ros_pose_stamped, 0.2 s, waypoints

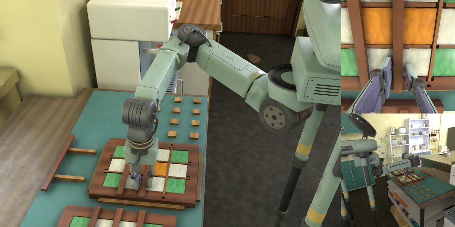R 598 164 813, 0 -1 -100, -100 -7 0, 23. Base. Camera 401 808 1557, 15 -79 -60, -98 -18 0
pose: {position: {x: 0.5984, y: 0.1642, z: 0.8127}, orientation: {x: 0.732, y: -0.681, z: 0.002, w: 0.003}}
gripper: {position: 0.0234}
base: {forward: 0.0000, left: 0.0000, turn_left: 0.000}

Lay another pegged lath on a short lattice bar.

pose: {position: {x: 0.5994, y: 0.1644, z: 0.8207}, orientation: {x: 0.732, y: -0.681, z: 0.003, w: 0.003}}
base: {forward: 0.0001, left: -0.0001, turn_left: 0.000}
